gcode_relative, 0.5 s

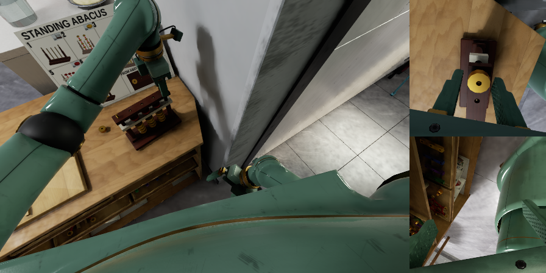R 238 -107 676, 9 56 -82, -63 -61 -48, 110. L 539 20 914, 0 0 -100, -96 -27 0, 38. Camera 139 -16 1322, 44 -11 -89, -25 -97 0

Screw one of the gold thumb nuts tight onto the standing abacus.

T1 G91 G1 X0.0 Y0.1 Z0.0
T2 G91 G1 X0.1 Y0.2 Z0.4 A0.3 B-0.2 C59.7 S38.0
